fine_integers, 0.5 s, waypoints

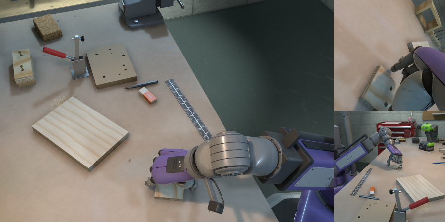R 450 325 18, 11 -28 -95, 94 35 0, 54, tips 15 -2 122, 16 97 121, 7 36 87, -9 31 78, -18 32 70. Camera 248 736 761, 30 -61 -74, -89 -45 0
44952,32497,1786,16423,23672,-2512,5392,1505,-229,12202,1551,9692,12056,652,3635,8653,-863,3145,7784,-1849,3186,7023

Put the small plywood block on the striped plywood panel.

44927,32506,1449,16420,23675,-2508,5373,1507,-210,12182,1469,9653,12069,652,3640,8649,-871,3142,7749,-1731,3220,7046
